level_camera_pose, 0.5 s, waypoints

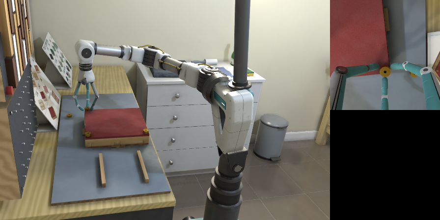R -342 701 1449, 0 100 0, -92 0 40, 33, tips 0 -23 200, 20 12 199, -20 11 200. Base. Camera 784, 3 43 90, 100 -7 0
R414675612500600500408500540033t500500500i500500500m500500500 B500500500

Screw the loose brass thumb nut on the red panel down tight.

R414675612500600500402500482033t500501500m501500500
